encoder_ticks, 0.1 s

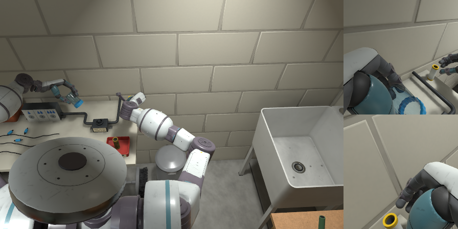R joints 78 23 -69 89 4 -75 136, 916 -1 93, 63 42 -66, 57 -82 1, 42, tips 22 27 153, 30 88 155, 6 91 154. L joints 105 54 -91 66 139 -56 -17, 843 333 189, -25 -61 -75, -92 39 0, 41, tips 21 -27 153, 29 -91 154, 6 -87 153. Torso joints 491. Base. Camera -195 -202 1205, 66 -3 -75, -4 -100 0
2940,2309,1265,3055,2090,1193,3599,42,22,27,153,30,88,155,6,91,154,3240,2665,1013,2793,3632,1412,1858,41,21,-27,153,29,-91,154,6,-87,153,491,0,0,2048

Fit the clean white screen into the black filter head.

2940,2290,1259,3017,2081,1215,3606,40,22,29,153,30,86,155,5,89,154,3242,2665,1014,2795,3632,1412,1859,27,23,-62,142,29,-65,148,7,-77,149,490,0,0,2048
